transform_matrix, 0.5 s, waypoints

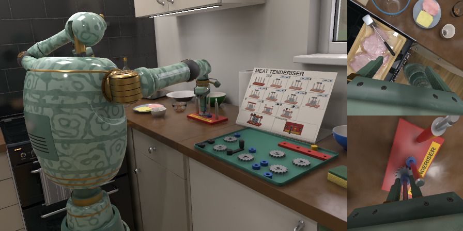R 646 -169 56, 0 0 -100, -96 -27 0, 24. L 336 330 284, 29 0 -96, 0 -100 0, 110. Base. Camera -594 -989 446, 74 61 -27, 62 -78 -6
right matrix: 0.274 -0.962 -0.003 0.646 -0.962 -0.274 0.003 -0.169 -0.003 0.002 -1.000 0.056; gripper: 0.024
left matrix: 0.956 0.000 0.293 0.336 0.000 -1.000 -0.001 0.330 0.293 0.001 -0.956 0.284; gripper: 0.110
base: 0.000 0.000 0.000

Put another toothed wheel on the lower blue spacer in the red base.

right matrix: 0.274 -0.962 -0.003 0.646 -0.962 -0.274 0.002 -0.169 -0.003 0.002 -1.000 0.058; gripper: 0.039
left matrix: 0.956 0.000 0.294 0.336 0.000 -1.000 -0.001 0.330 0.294 0.001 -0.956 0.284
